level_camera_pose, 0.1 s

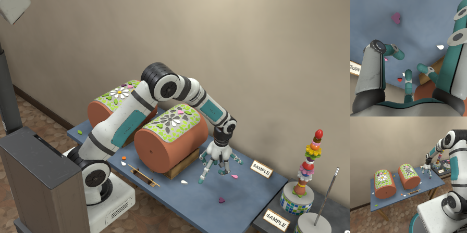R 222 1191 1194, -5 100 -1, -57 -2 82, 39, tips 0 -28 133, 113 -37 129, 17 22 132, -16 22 132, -113 -36 130. Base. Camera 1298, 3 61 79, 100 -4 0
R556798549495600499443498582039t500500500i500500500m500500500r500500500l500500500 B500500500

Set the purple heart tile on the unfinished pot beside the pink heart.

R561808538498600499447499585040t500499500l499500500
